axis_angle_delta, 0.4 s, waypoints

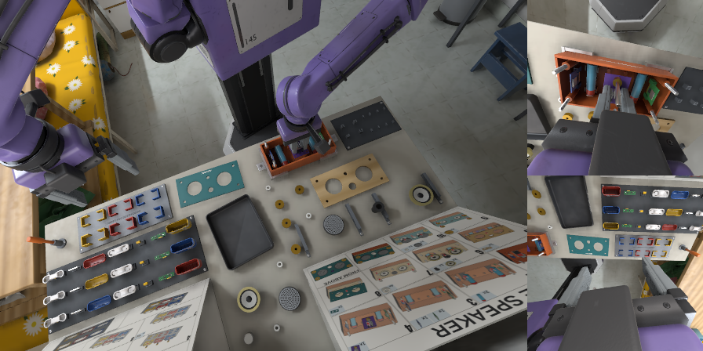R 335 -482 286, 0 0 -100, 0 -100 0, 94. L 380 -91 54, 0 0 -100, 21 98 0, 19. Base. Camera 643 -291 685, -36 11 -93, 54 83 -11

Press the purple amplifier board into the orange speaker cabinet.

right position: 0.0 0.0 0.0
left position: 0.0 0.0 -1.7; rotation: -0.73 -0.68 -0.04 0.2; gripper: 0.0
base: 0.0 0.0 0.0
